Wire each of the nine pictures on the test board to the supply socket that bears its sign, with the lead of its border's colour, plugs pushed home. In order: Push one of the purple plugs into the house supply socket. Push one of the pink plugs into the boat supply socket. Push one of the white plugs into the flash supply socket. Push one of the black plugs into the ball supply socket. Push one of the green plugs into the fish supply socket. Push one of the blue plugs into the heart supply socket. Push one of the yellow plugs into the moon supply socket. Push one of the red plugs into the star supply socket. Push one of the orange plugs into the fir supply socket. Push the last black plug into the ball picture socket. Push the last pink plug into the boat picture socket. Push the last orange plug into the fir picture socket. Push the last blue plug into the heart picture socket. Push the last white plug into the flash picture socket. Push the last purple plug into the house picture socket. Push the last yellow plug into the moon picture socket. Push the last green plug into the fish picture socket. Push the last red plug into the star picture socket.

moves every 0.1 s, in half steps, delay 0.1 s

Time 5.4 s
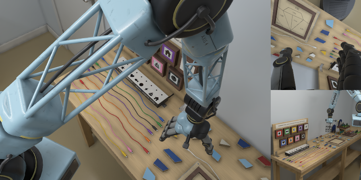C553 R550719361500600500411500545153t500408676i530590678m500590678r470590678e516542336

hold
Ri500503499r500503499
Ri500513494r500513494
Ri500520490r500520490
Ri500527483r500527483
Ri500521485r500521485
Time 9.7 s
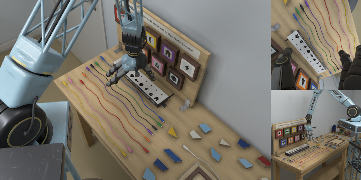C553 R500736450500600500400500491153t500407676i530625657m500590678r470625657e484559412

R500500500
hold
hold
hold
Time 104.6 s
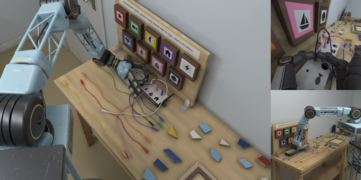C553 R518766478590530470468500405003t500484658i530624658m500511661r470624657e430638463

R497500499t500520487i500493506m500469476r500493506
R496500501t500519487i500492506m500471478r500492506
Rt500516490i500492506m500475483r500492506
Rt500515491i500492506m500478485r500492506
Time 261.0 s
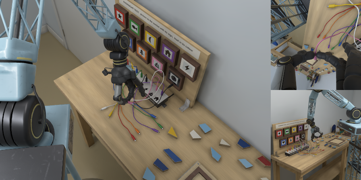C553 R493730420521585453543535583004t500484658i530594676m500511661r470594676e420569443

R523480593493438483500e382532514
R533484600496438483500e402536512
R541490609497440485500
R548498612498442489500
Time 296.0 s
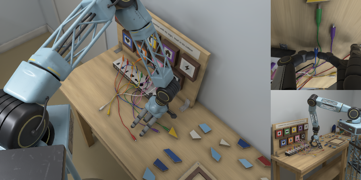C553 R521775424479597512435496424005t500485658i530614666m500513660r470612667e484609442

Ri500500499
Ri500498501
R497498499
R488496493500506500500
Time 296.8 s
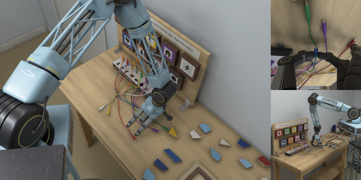C553 R513774419481597516423496437005t500485658i530612666m500513660r470612667e483605441

R444504465500542500500
R445510467500542500500
R449514469501538502500
R462520475499528503500
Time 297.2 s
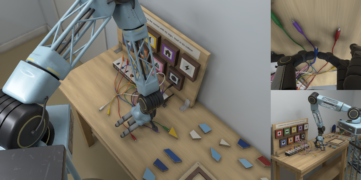C553 R503776412487597521408496461005t500485658i530612666m500513660r470612667e484604440

R475528481499516503500
R484528491500508500500
R491524494
R496516498
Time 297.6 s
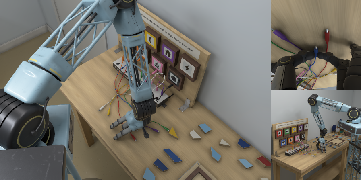C553 R500781410488597522406495466005t500485658i530613666m500513660r470612667e485610441

R499510498
hold
R500504500502500499500
R497504499
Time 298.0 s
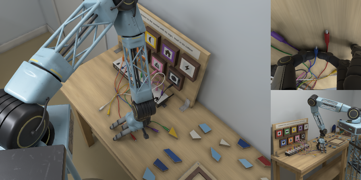C553 R500782410486597521406494467005t500485658i530614665m500513660r470612667e486610441

hold
hold
Rt500501500i500499501m500499500
R500502500t500499500i500500501m500501500
Ri500499500
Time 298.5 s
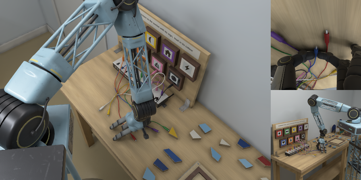C553 R500782410486597521406494467005t500485658i530615665m500514660r470612667e486611441

Rt500498500i500499500m500501500
Ri500500499m500501500
Rt500497500i500498501m500503500
Rt500496500i500497502m500504500
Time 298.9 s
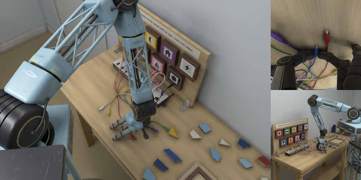C553 R500782410487597521406494467009t500483658i530616663m500515660r470612667e486611441

hold
Ri500497503
hold
Ri500496503
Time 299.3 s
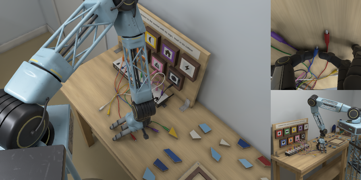C553 R500782410487597521406494467015t500480658i530616664m500518660r470612667e486611441

Ri500496503
Ri500495503
R498500501
R498494501i500495504
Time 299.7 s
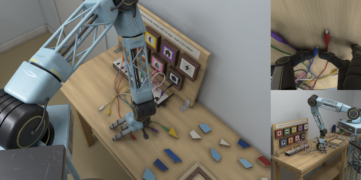C553 R500782410486597521406494467015t500480658i530615664m500518660r470612667e486611441

R498486501
R498470504502502499500
R493452507500504500500t500499500i500501499r500502499
R478436522499512503500i500508494r500507495
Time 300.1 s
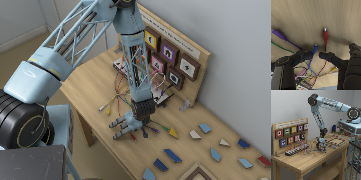C553 R499776411487597522405495468015t500480658i530611668m500518660r470613666e484605440

R459428536500520507500i500511492r500509493
R442428558499532513500i500510492r500508493
R432432571497540517500r500506495
R433442573494546516500i500503497r500504497
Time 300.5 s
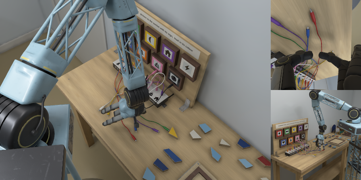C553 R488762422485596524401487488016t500479658i530622659m500518660r470622659e477586437

R439452567492550517500
R452468551489556517500
R467480537487558516500
R479490519484560515500
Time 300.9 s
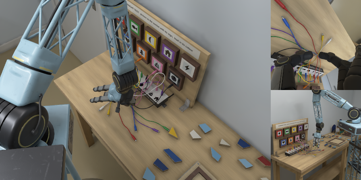C553 R477754433483596522408477533016t500479658i530624657m500518660r470625657e473574432

R486494504484562515500
R495496489483564514500
R501496476482562512500
R502494467482562512500
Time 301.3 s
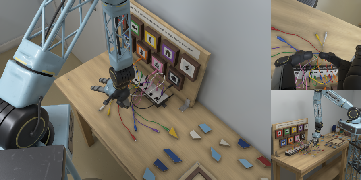C553 R477753431484597517431476568016t500479658i530624657m500518660r470624657e480571425

R503494462482562512500
R507494457482564512500
R508494454483564511500
R508494454483564511500
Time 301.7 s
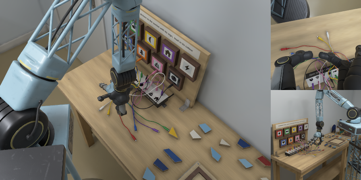C553 R478752421483598512476484596016t500479658i530624657m500518660r470624657e492568414

R508496454483562511500
R511498452482562509500
R515502450481562508500
R515508450478562503500
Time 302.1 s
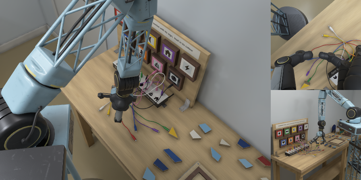C553 R480752413482598508515495599016t500479658i530624657m500518660r470624657e504569400

R519514449473560499500
R523520451470554494500
R528526455468550488500
R528528462469546482500
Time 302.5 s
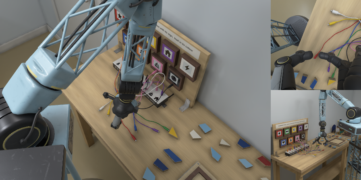C553 R486756401487599492557514581016t500479658i530624657m500518660r470624657e503572404

R526528473470540479500
R527526482473536477500
R531524496476534475500e418536600
R530524513481532472500e413540596
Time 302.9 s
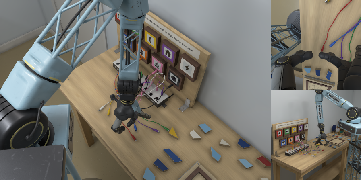C553 R492762398498597477579516559016t500479658i530624657m500518660r470624657e490578423

R530524531485532469500e405542596
R530526549490534466500e395548596
R525522553495530470500e405542577
R513512534497514481500e439526545
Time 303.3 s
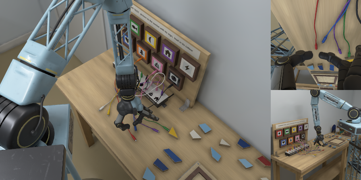C553 R497766405509595470592504540016t500479658i530624657m500518660r470624657e474586439

Re470510520
hold
hold
R505506518501506494500
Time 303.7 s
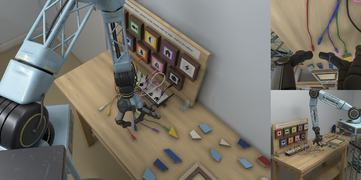C553 R498766406512594469592501539016t500479658i530624657m500518660r470624657e471587441

R510512529502512489500
R509512525502510492500
R502508511
hold
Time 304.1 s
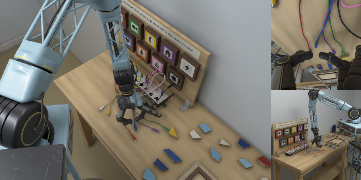C553 R499768411515594469594496533016t500479658i530624657m500518660r470624657e467590444

hold
hold
hold
hold
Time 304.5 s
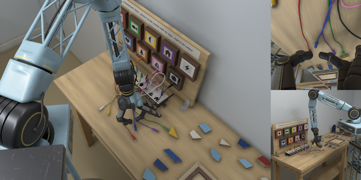C553 R499769411515594469594496534016t500479658i530624657m500518660r470624657e467590444

R503512501500508500500
R505526504501514497500
R508544504501522497500
R507552507500524500500
